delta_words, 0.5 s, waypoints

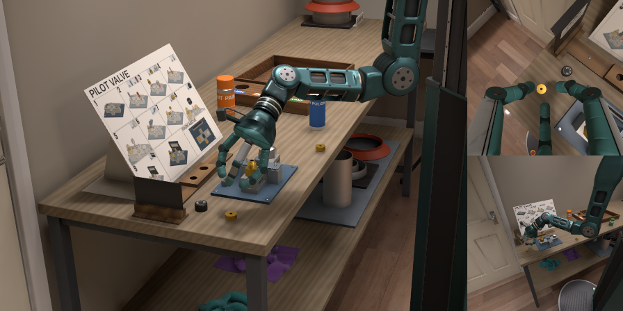R -26 691 1445, -47 86 -19, 15 30 94, 40, tips 0 -28 152, 24 14 152, -25 14 152. Base. Camera 1636, -1 40 91, 100 3 0

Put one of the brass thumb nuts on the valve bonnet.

R left 5 down 30 near 9 ccw 2 tipleft 2 open 1t500500500i500500500m500500500 B500500500
